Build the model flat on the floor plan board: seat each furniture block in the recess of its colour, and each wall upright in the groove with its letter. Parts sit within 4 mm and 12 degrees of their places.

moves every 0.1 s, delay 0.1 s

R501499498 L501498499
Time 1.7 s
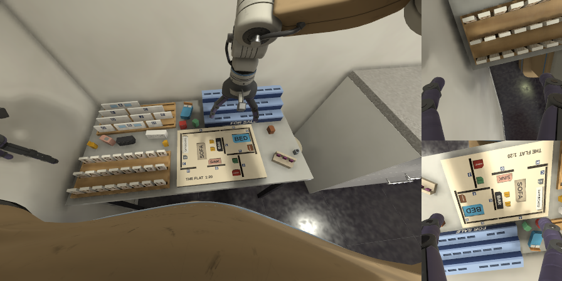C559 R518594334500600500400500510126t500426646i500574647e557503297 L359602300500600500600500490126t500575646i500426647e407513312 E506559

R501502498e499509503 L501501499e500508501
R501509498e502523506 L501508498e501522504
R501517499e503535508 L501516498e501534505
R502523499e502541508 L501522499e500539505
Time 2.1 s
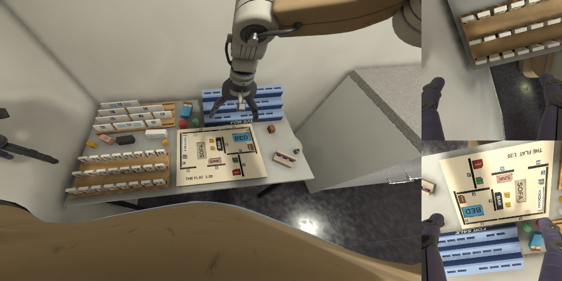C559 R517595334500600500400500510126t500426646i500574647e557505299 L359603300500600500600500490126t500575646i500426647e407514313 E506559

R501524499e501540507 L501524499e500537504
R501521498e499536505 L501521498e499532502
R501518498e499533504 L501517498e500526501
R502514497e498530503 L501513498e500520500
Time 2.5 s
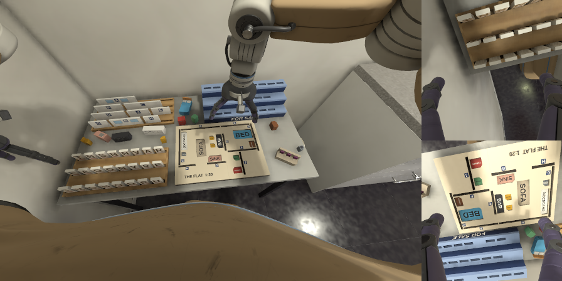C559 R517596334500600500400500510126t500426646i500574647e559512301 L359604299500600500600500490126t500575646i500426647e407520314 E506559

Re497517501 L501505499
hold
hold
hold
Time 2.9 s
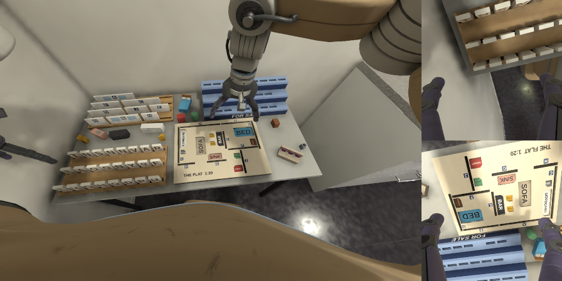C559 R518594334500600500400500510126t500426646i500574647e559515302 L359602299500600500600500490126t500575646i500426647e407521314 E506559

hold
B500500499
B501497492
B502491477
L503498499 B503485461
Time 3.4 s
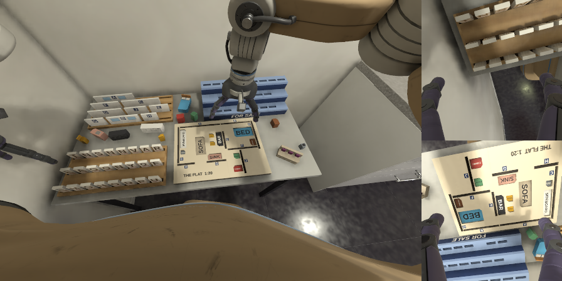C559 R518594334500600500400500510126t500426646i500574647e560515302 L359602299500600500600500490126t500575646i500426647e408521314 E506559

B504481448
B505477438
B505474432
B505474430
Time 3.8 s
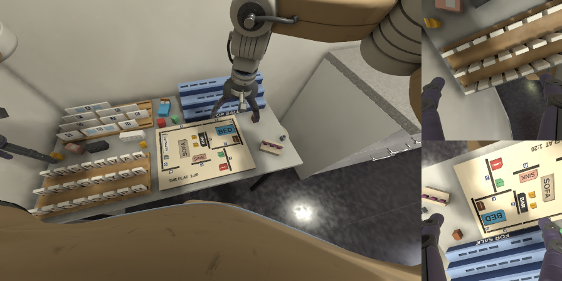C559 R518594334500600500400500510126t500426646i500574647e563515300 L359602299500600500600500490126t500575646i500426647e411521317 E506559

B505475432
B505477440
B504480449
B503487465
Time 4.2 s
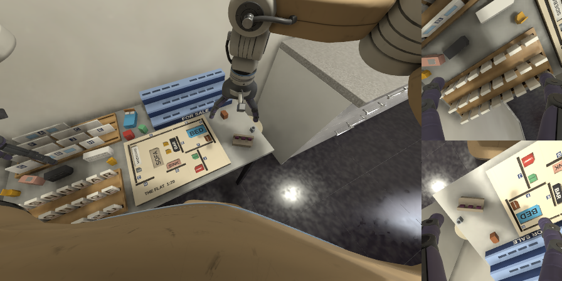C559 R517594333500600500400500510126t500426646i500574647e559515302 L359602299500600500600500490126t500575646i500426647e407521314 E506559

B502493480
B501496490
B503495485
B507491470
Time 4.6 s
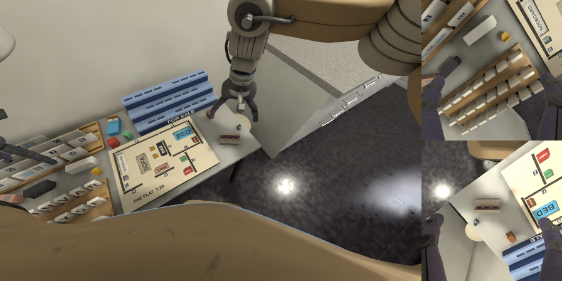C559 R517594333500600500400500510126t500426646i500574647e559515302 L359602299500600500600500490126t500575646i500426647e406521314 E506559

B511485454
B513481443
B515478434
B516478431
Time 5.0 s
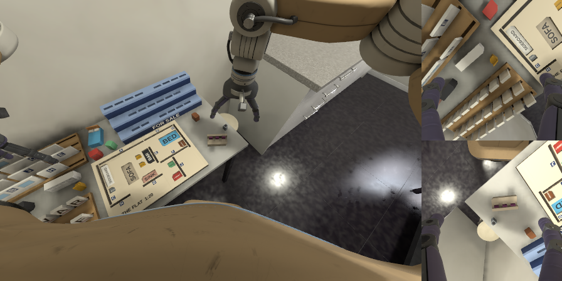C559 R518594334500600500400500510126t500426646i500574647e561515302 L360602300500600500600500490126t500575646i500426647e409521314 E506559

B516477430
B514479436
B512482445
B510487458
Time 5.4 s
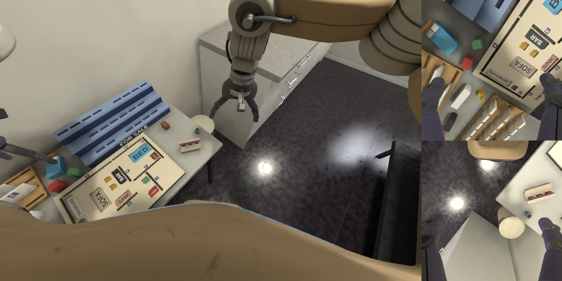C559 R517594333500600500400500510126t500426646i500574647e559515302 L359602299500600500600500490126t500575646i500426647e407521314 E506559

B506492475
hold
hold
hold
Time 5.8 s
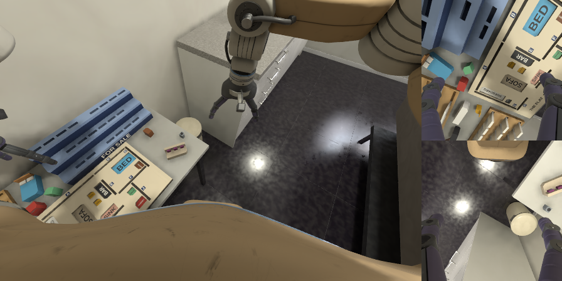C559 R517594333500600500400500510126t500426646i500574647e558515301 L358602299500600500600500490126t500575646i500426647e406521313 E506559

hold
hold
hold
hold
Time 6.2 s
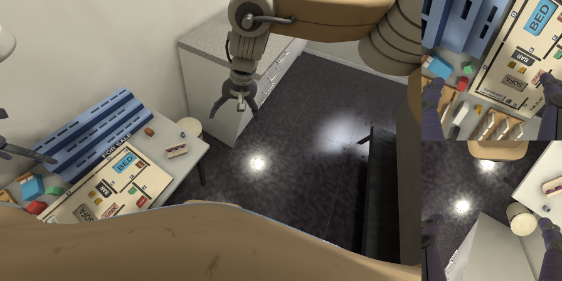C559 R518594334500600500400500510126t500426646i500574647e559515302 L359602299500600500600500490126t500575646i500426647e407521314 E506559

hold
E504499
E523492
E552483
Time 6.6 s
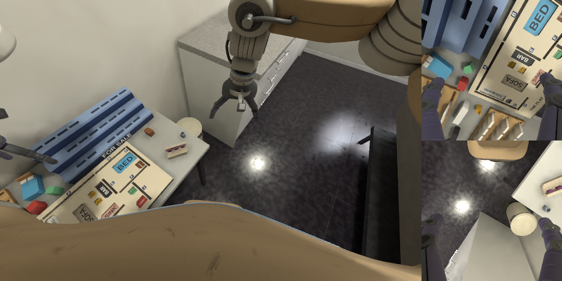C559 R518594333500600500401500510126t500426646i500574647e559515302 L359602300500600500599500490126t500575646i500426647e407521314 E506559

E577474
E583472
E566478
R501499498
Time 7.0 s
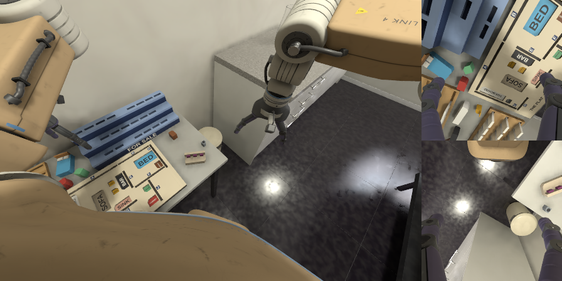C554 R542595324500600500407500535126t500426646i500574647e574516282 L380603332500600500594500465126t500575646i500426647e430522334 E521554

hold
hold
hold
hold
